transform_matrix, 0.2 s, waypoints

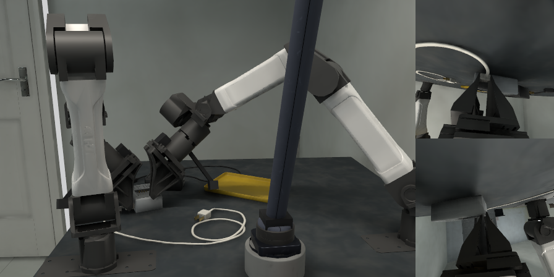R 283 206 41, -22 75 -63, -95 -30 -2, 6. L 282 272 19, 18 -61 -77, 96 29 0, 19. Camera -569 170 363, 97 -10 -22, -11 -99 -2
right matrix: 0.200 -0.954 -0.223 0.283 -0.595 -0.299 0.746 0.206 -0.778 -0.016 -0.628 0.041; gripper: 0.006
left matrix: -0.227 0.957 0.182 0.282 0.737 0.291 -0.611 0.272 -0.637 -0.004 -0.771 0.019; gripper: 0.019

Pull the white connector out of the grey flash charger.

right matrix: 0.200 -0.954 -0.223 0.283 -0.595 -0.299 0.746 0.207 -0.778 -0.016 -0.628 0.041; gripper: 0.001
left matrix: -0.246 0.952 0.181 0.279 0.752 0.305 -0.584 0.280 -0.611 -0.008 -0.791 0.020; gripper: 0.014
